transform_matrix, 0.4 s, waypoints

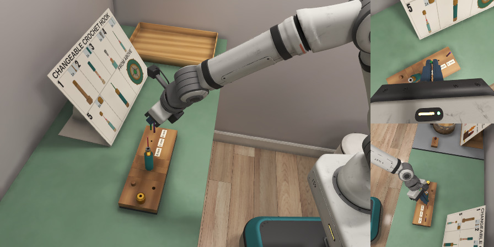R 676 -146 971, 44 -31 -84, -56 -83 1, 4. Camera 620 448 1590, -5 -68 -73, -100 1 5
matrix: 0.700 -0.559 0.444 0.676 -0.468 -0.829 -0.305 -0.146 0.539 0.006 -0.842 0.971; gripper: 0.004

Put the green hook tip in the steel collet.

matrix: 0.702 -0.559 0.442 0.668 -0.469 -0.829 -0.305 -0.072 0.537 0.006 -0.844 0.986; gripper: 0.000
